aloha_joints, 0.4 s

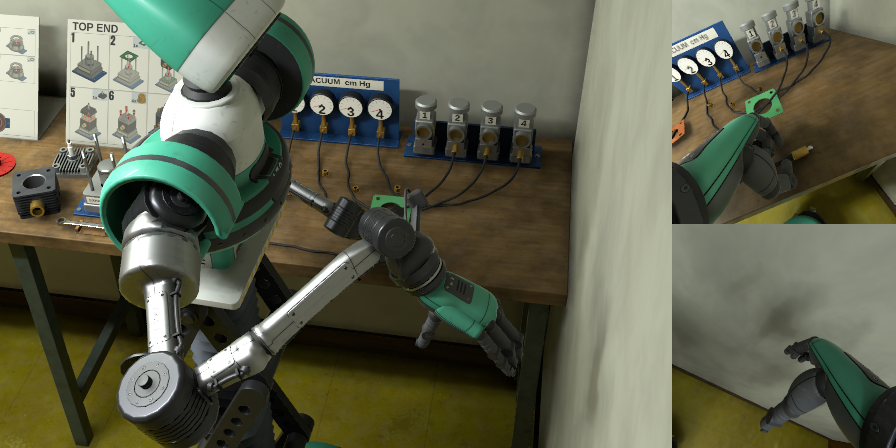R joints 55 71 -34 123 -113 88 -138, 444 -280 422, 0 0 -100, 100 0 0, 96, tips 15 -12 123, 21 106 124, 4 106 125, -13 107 122, -28 104 102. L joints -41 20 -11 122 -34 -81 128, 214 326 13, 31 3 -95, 7 -100 -1, 11, tips 18 -29 107, 18 -66 108, 6 -44 74, -10 -40 66, -21 -39 60. Torso joints 436. Base. Camera 524 -1168 1382, -21 74 -64, 97 24 -4
[-0.716, 0.350, -0.185, 2.121, -0.591, -1.419, 2.227, 0.11, 0.018, -0.029, 0.107, 0.018, -0.066, 0.108, 0.006, -0.044, 0.074, -0.010, -0.040, 0.066, -0.021, -0.039, 0.060, 0.962, 1.240, -0.590, 2.141, -1.973, 1.531, -2.417, 1.00, 0.015, -0.012, 0.123, 0.021, 0.106, 0.124, 0.004, 0.106, 0.125, -0.013, 0.107, 0.122, -0.028, 0.104, 0.102, 0.436, 0.000, 0.000, 0.000]

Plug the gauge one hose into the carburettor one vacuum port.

[-0.669, 0.319, -0.189, 2.075, -0.592, -1.439, 2.231, 0.11, 0.017, -0.028, 0.106, 0.018, -0.065, 0.107, 0.006, -0.044, 0.074, -0.010, -0.040, 0.066, -0.021, -0.039, 0.059, 0.962, 1.240, -0.590, 2.141, -1.973, 1.531, -2.416, 1.00, 0.015, -0.012, 0.123, 0.021, 0.106, 0.124, 0.004, 0.106, 0.125, -0.013, 0.107, 0.122, -0.028, 0.104, 0.102, 0.436, 0.000, 0.000, 0.000]
